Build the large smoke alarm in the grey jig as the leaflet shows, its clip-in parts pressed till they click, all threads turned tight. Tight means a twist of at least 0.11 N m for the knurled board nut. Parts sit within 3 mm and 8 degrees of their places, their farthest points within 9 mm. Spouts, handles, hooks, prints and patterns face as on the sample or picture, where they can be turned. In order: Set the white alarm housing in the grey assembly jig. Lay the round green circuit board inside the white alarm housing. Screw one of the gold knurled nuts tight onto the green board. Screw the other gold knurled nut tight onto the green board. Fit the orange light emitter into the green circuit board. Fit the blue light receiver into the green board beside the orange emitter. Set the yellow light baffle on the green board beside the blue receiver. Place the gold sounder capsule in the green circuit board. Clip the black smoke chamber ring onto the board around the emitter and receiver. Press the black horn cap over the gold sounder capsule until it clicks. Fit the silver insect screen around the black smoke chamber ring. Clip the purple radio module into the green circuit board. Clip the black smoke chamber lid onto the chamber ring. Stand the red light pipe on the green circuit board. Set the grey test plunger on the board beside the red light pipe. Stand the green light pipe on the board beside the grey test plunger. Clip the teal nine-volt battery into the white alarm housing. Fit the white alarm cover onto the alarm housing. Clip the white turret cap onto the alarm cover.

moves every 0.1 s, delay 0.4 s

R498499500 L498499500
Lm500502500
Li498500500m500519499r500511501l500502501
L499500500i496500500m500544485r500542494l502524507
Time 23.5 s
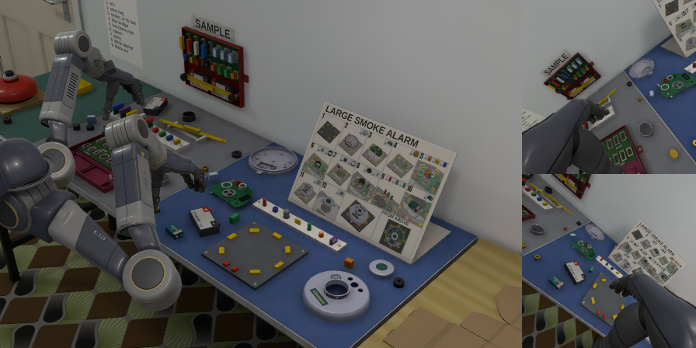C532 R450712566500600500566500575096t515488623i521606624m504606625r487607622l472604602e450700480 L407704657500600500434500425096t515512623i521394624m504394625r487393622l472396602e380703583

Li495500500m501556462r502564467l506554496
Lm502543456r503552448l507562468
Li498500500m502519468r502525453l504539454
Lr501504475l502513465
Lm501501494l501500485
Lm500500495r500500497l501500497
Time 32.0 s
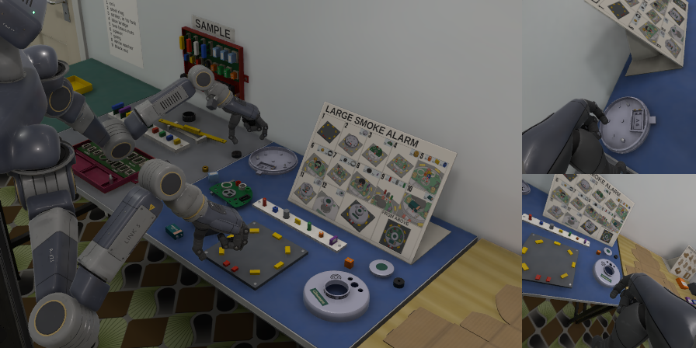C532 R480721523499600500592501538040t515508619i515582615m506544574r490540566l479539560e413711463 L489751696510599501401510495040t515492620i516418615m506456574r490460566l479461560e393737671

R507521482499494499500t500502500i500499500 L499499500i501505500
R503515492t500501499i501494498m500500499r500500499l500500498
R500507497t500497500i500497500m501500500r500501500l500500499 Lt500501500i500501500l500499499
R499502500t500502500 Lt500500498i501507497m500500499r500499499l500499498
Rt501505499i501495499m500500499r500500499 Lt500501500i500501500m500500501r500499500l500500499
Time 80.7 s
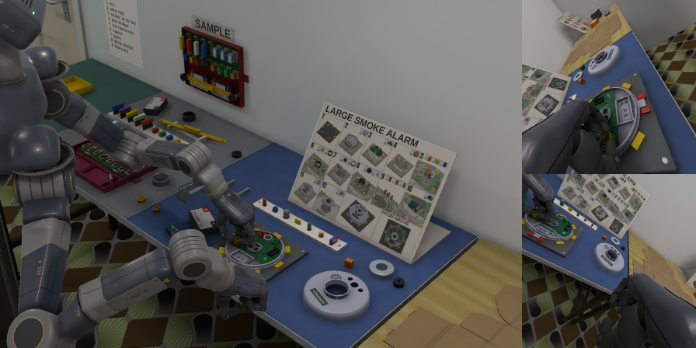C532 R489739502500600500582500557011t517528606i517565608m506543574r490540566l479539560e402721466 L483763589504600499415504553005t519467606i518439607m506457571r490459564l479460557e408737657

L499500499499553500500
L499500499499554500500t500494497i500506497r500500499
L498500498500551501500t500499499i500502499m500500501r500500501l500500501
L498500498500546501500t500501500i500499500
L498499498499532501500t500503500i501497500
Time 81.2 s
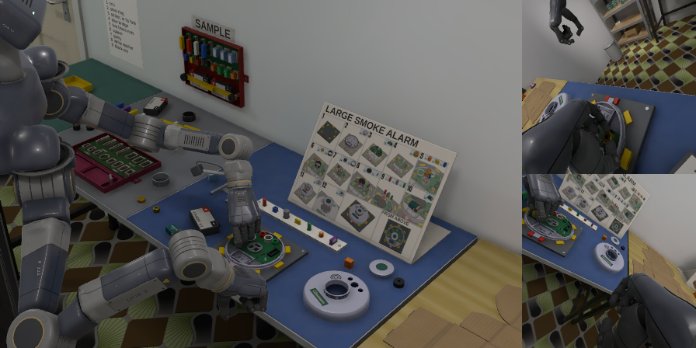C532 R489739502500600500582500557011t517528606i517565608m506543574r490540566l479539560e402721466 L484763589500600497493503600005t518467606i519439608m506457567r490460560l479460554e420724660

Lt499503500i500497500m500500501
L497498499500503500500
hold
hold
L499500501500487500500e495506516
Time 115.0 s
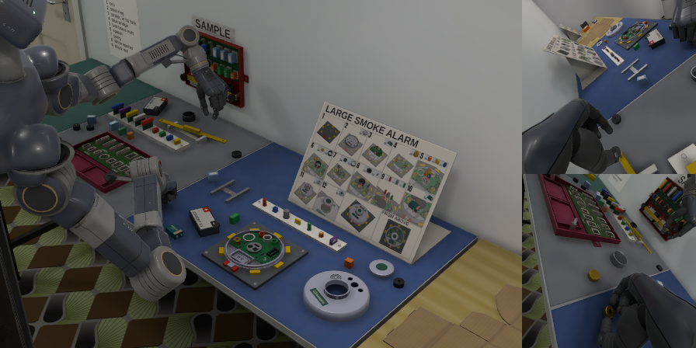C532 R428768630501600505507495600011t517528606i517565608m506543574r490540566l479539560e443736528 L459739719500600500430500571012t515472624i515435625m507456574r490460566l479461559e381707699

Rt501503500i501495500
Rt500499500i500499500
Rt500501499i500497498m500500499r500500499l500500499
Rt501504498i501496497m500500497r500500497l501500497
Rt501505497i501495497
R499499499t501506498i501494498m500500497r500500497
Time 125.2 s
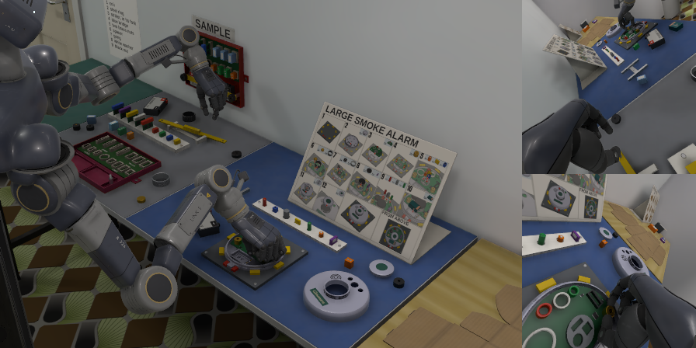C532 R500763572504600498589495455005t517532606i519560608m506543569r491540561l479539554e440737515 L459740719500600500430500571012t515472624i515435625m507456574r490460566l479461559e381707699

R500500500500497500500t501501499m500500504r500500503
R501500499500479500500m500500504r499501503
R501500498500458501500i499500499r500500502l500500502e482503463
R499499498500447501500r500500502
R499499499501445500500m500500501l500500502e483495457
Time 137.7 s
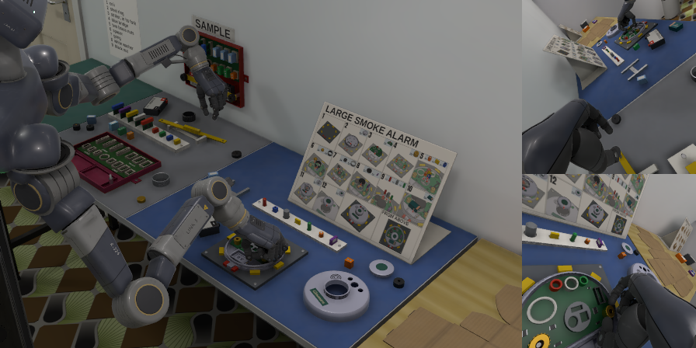C532 R500763572504600500600496508010t517529606i518565608m507544573r490540565l478539558e438736504 L458739718500600500430500571012t515472624i515435625m507456574r490460566l479461559e381707699

R497500504501453501500
R494500506500453501500
R491500507500452501500t500502500i501497499r500500501
R488500509500448501500t500505500i501494499
R485499510501447501500e533481534
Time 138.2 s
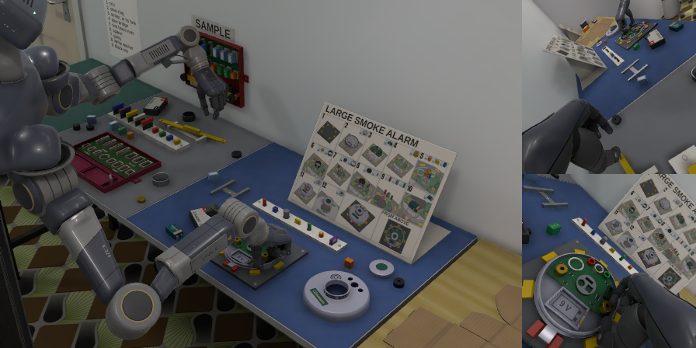C532 R502763570503600503554496584010t518529606i517566608m507544574r490540566l479539559e438725488 L459739718500600501430500571012t515472624i515435625m507456574r490460566l479461559e381707699

R482499509500479502500e513493514
R486500502499522501500i500499500e484510484
R494500496499545499500t501499499e472516472
R497501497500549500500t502503497i501496498m500500499r500501498l500500499e469523482
R500501499500548500500t502507496i502491496m500500497r500500497l500500497e472526493
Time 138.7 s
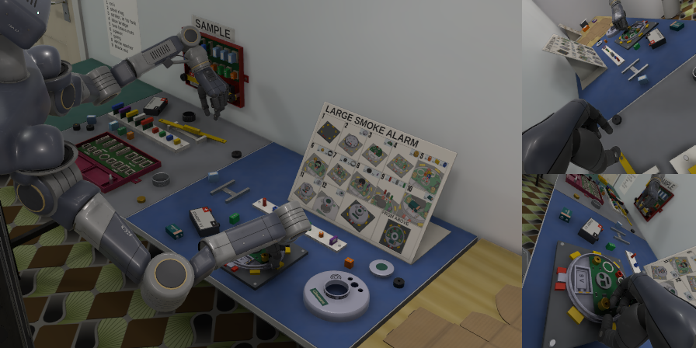C532 R503763573499600505473495596004t518534606i518561608m507544574r490540566l479539560e452715497 L459740718500600500430500571012t515472624i515435625m507456574r490460566l479461559e381707699

R501501498500548500500t501508497i502490495
R499500498500547499500i502490495m500500497r500500497
R499500497500548499500t501508497m500500497r500500497l501501497
R500500497501550500500m500500497r500500497
R499500497501554500500m500500497r500500497e504519535
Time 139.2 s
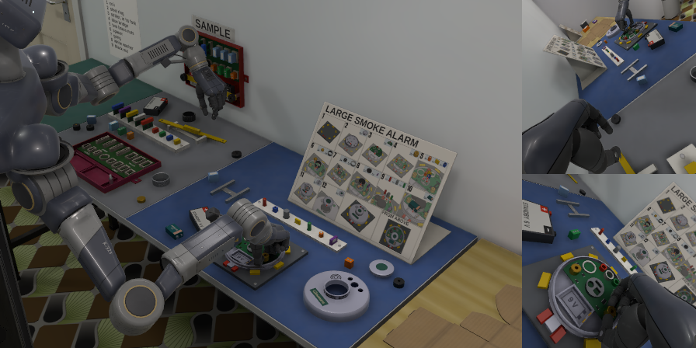C532 R500763572502600503551497586004t518533605i519561608m507544572r490540564l479539558e439724489 L458739718500600500430500571012t515472624i515435625m507456574r490460566l479461559e381707699

R499500498501559500500t502506497i496492496l500500498
R498501498502563501500t501502499i495498499m500500501r500500501l500499500e520505550
R498501497502560501500t500499500i498502501l500500501
R499500495500520501500t499498500i502502500
R499500495500475501500t499496501i502503500e490501477
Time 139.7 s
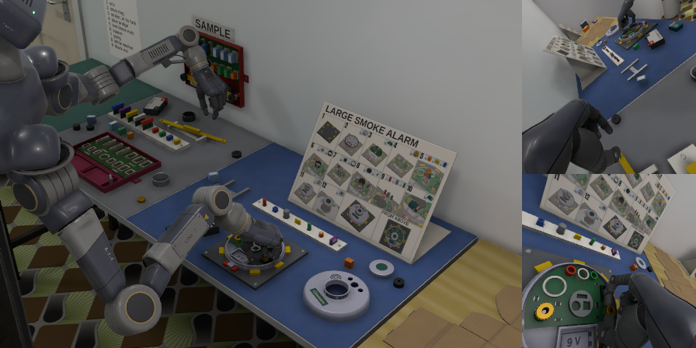C532 R500763572506600499598495518002t516534606i528556606m507544568r490540560l479540554e435735498 L458739718500600500430500571012t515472624i515435625m507456574r490460566l479461559e381707699

R499500496500452501500t499497501e483499458
R500500498500446501500t499498500i498503500m500500502r500500501l500500501e484494457
R500499501500445500500t500500499m500500503r500500502l500500502
R499499503501446500500i497502500
R498499503501449501500
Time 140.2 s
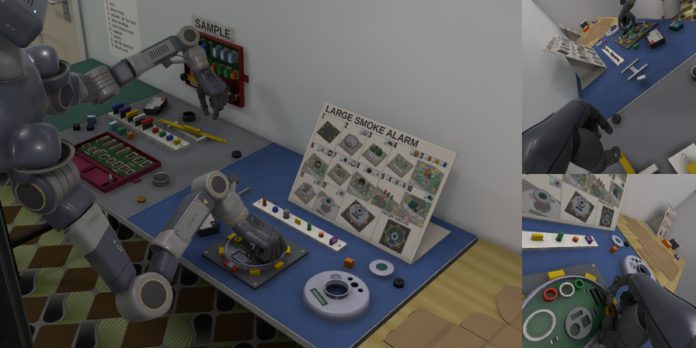C532 R500763571505600499599495489007t517531607i524562608m507544569r491540561l479540555e439737509 L459739718500600500430500571012t515472624i515435625m507456574r490460566l479461559e381707699

R496499505501451501500i499500500l500499501
R494499506501451500500
R492499508501451501500t499499500
R490499509500449501500t501504501i499495500m499500502r499500503l500500502
R487499510500445501500i500495500
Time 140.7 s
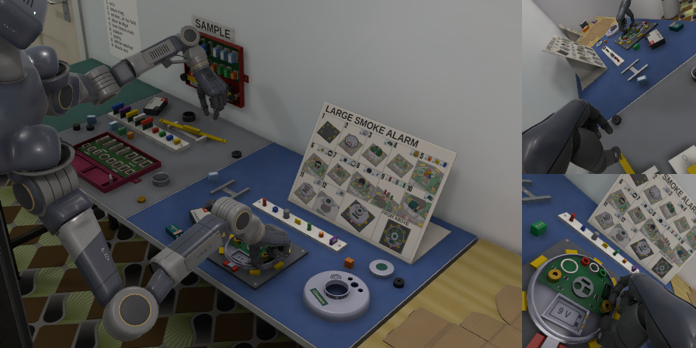C532 R502763570503600502566497575009t518531606i520566608m507544572r491540563l479540557e436729490 L459739718500600500430500571012t515472624i515435625m507456574r490460566l479461559e381707699

R484499510501452501500e530481529
R486499507501492501500t500502500i500498500m500500501
R485501503500530501500t500499500
R485500502500544500500t501500499i500499499m501500500r500500499l501500499
R486500503501545501500t501503498i501495498m500500497r500500497l501500497e474515480
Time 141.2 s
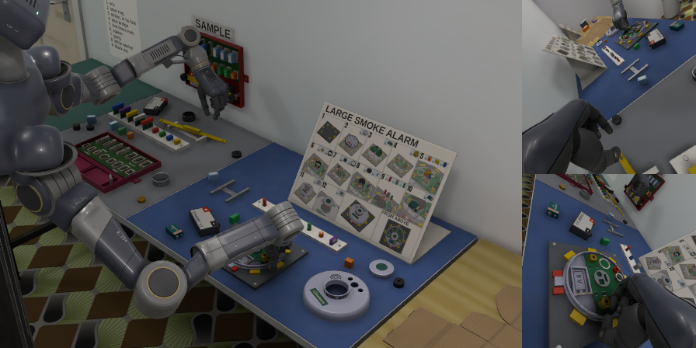C532 R504763571500600504483496598003t517534606i518559608m506543573r490540566l478539559e449718495 L459739718500600501430500571012t515472624i515435625m507456574r490460566l479461559e381707699

R488501504501544501500t501505497i502491495
R494501501500544500500i502490496m500500497r500500497
R495502501500544500500t502504498m500500497r500500497l501501498
R495502501500546500500m500500497l501501498
R496502501500549500500i501491496m500500497r500500497l501501498
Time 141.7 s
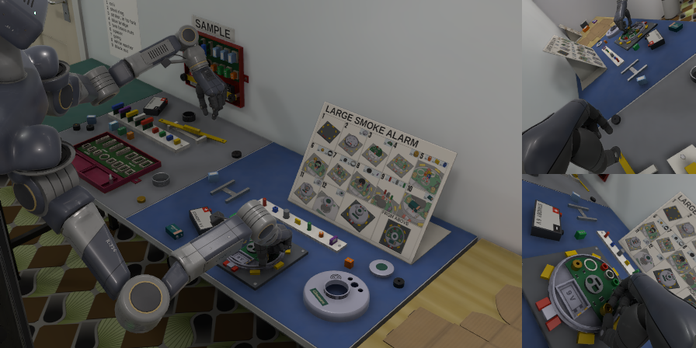C532 R501763572502600504540496592003t517534605i518561609m506543572r490540564l479539558e442721489 L458739718500600500430500571012t515472624i515435625m507456574r490460566l479461559e380707699

R496502501500552500500m500500497r500501497l500500498
R496501501500555499500t501503499i501493497r500500498e513513544
R497501501500556499500t500501500i501498499m500500501r500500501l500500501e521504549
R498500501500552500500t499499500i500501500
R498500501499533500500t500498500i500502500
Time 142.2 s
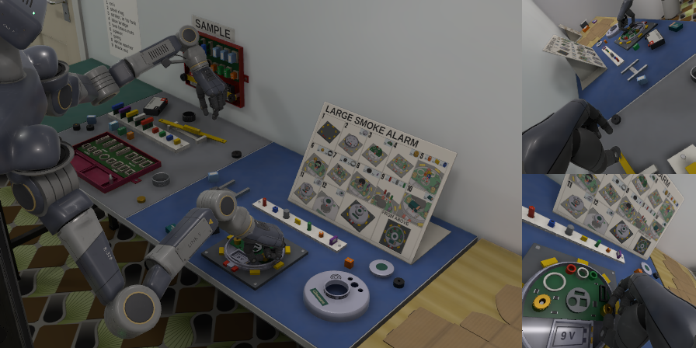C532 R501763571504600501596496529003t517534605i518560609m506543568r490540560l479540555e436732494 L458739718500600500430500571012t515472624i515435625m507456574r490460566l479461559e381707699

Rt501496500i500504500
Rt501496502
Rt500497500i500503500
Rt500500499i499503500m500500501r500500501
R499500500500488500500t500501499i499501499m500500502r500500502l500500501
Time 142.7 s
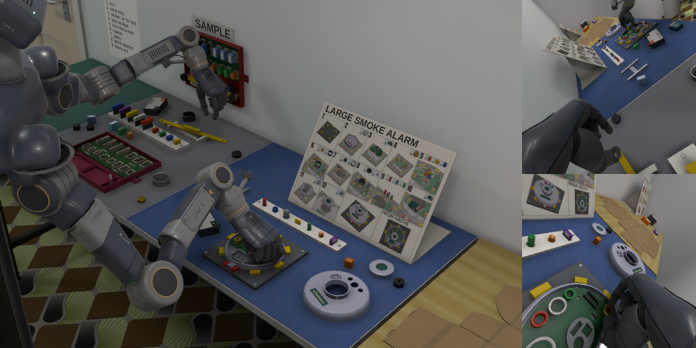C532 R500763572504600498587496451006t516532605i518562609m506543568r490540561l479540555e444735516 L459740719500600500430500571012t515472624i515435625m507456574r490460566l479461559e381707699

R500500500500466500500m500500503l500500502e488501468
R500500499500451500500t501500501m500500504r500500502
R500499498501446500500r500500502l500500502e481494453
R500499499501446500500i500499500m500500503r500500502
R501499500501447500500r500500502
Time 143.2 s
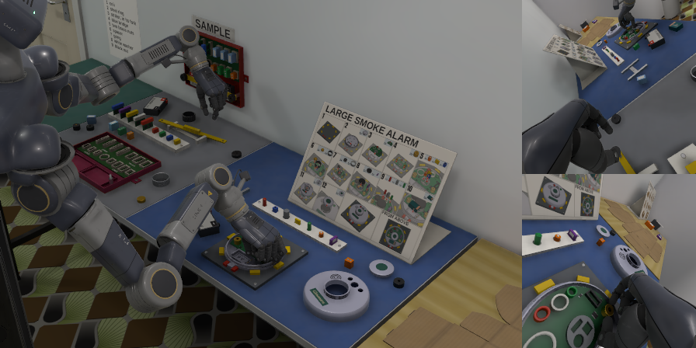C532 R500763572504600498593496464010t517530605i517566608m506543570r490540562l478540556e443735515 L458740719500600500430500571012t515472624i515435625m507456574r490460566l479461559e381707699

R501499501501450500500l500499501
R499499502501453500500
R497500504501455500500
R495500506500454501500l501500501
R493500508500453501500
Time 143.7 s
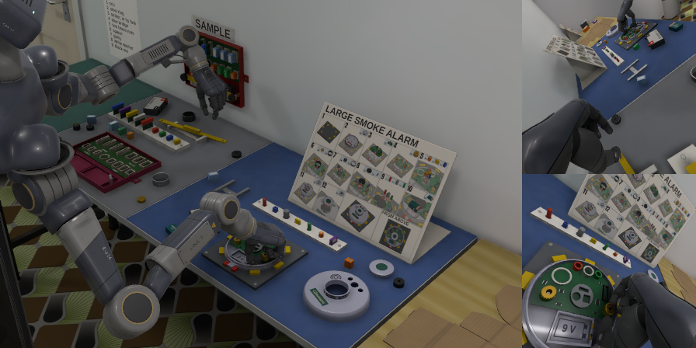C532 R501763571503600501582497557010t517530606i517565608m506543574r490540565l478540558e436730492 L458739718500600500430500571012t515472624i515435625m507456574r490460566l479461559e381707699

R489500510500450501500t500504500i501494499l501500501
R486499511500446501500i501495500
R484498511500463501500t500504500e523487525
R481500507500504502500e496502495
R487501501499538500500t500500499i500499499
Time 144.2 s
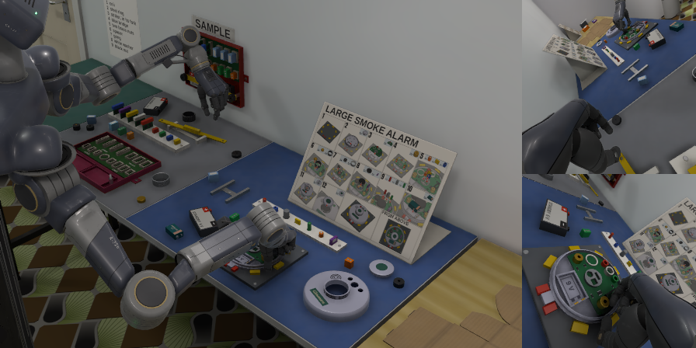C532 R504763570501600504514496599008t518530606i518562607m506543574r490540566l479539559e444719489 L459739718500600501430500571012t515472624i515435625m507456574r490460566l479461559e381707699

R494501497499547500500t503504498i501495498m500500498r500501498l500500498
R497501499500546500500t503506497i501494497m500500497r500500497e473523488
R499501500500546500500i501492497m500500497l500500497
R499501500500545500500t501506497i501492496m500500497r500500497
R498501499500546500500i501491496m500500497r500500497l501500498
